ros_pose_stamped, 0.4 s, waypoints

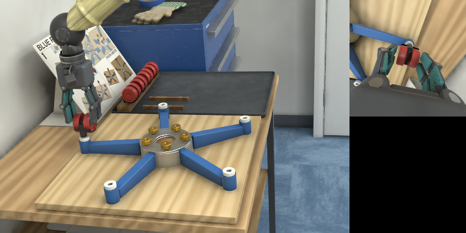R 966 -112 122, 1 0 -100, 100 -10 1, 60. Base. Camera 481 1058 657, 18 -89 -42, -98 -15 -10
pose: {position: {x: 0.9662, y: -0.1118, z: 0.1216}, orientation: {x: 0.741, y: 0.671, z: 0.003, w: 0.005}}
gripper: {position: 0.0595}
base: {forward: 0.0000, left: 0.0000, turn_left: 0.000}

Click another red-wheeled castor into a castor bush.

pose: {position: {x: 0.9600, y: -0.1545, z: 0.1720}, orientation: {x: 0.743, y: 0.669, z: 0.000, w: 0.001}}
base: {forward: 0.0000, left: 0.0001, turn_left: 0.000}
